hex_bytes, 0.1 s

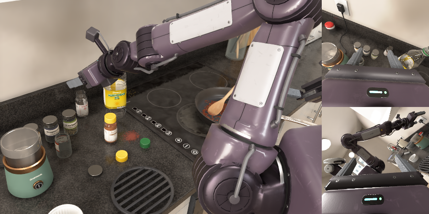R 370 324 609, -89 -30 -35, -43 78 45, 110. L -189 416 716, -68 56 47, 51 -10 86, 70. Camera 1600, 4 57 82, 100 -8 0

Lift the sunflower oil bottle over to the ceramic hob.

7E18D581C6F189E73D00081A8F983270E7FA8C85D1
